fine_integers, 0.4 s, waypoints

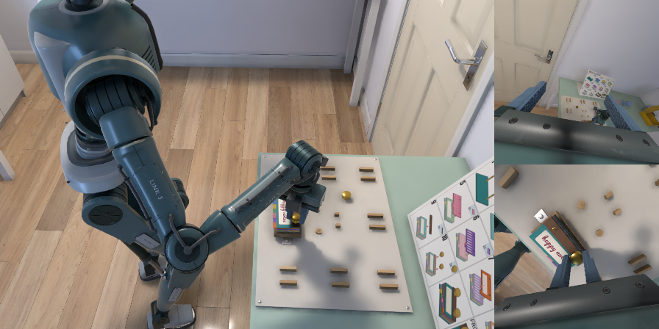R 395 -362 64, 0 2 -100, 72 -69 -1, 23. L 436 100 562, 72 -60 -36, -54 -80 27, 110. Base. Camera 105 -923 915, 19 66 -73, 95 -30 -1
39488,-36213,6375,-28758,-12281,-175,2332,43601,9969,56170,21741,-4508,13491,11000,0,0,0

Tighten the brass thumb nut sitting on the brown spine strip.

39359,-36399,6149,-28481,-13042,-105,3832,43599,9906,56185,21744,-4513,13492,11000,-6,11,-1
